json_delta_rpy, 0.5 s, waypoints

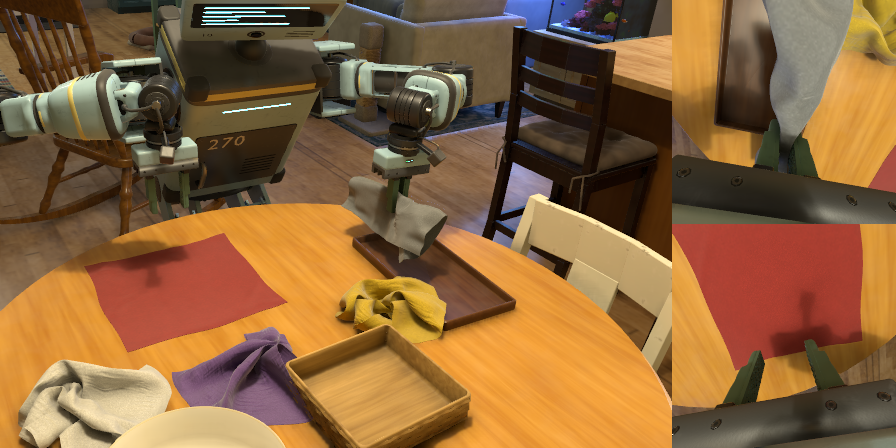R 398 -284 144, 1 0 -100, 0 -100 0, 50. L 552 142 121, 1 -5 -100, -1 -100 5, 11. Base. Camera 1532 -611 717, -75 47 -47, 51 86 5

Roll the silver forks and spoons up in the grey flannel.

{"right": {"position": {"x": -0.3, "y": -0.8, "z": 1.1}, "rotation": {"roll": -0.3, "pitch": 0.0, "yaw": -0.1}}, "left": {"position": {"x": -40.5, "y": -69.0, "z": 0.0}, "rotation": {"roll": -3.3, "pitch": 0.1, "yaw": 0.0}, "grip": 0.07}, "base": {"forward": 0.0, "left": 0.2, "turn_left": 0.0}}
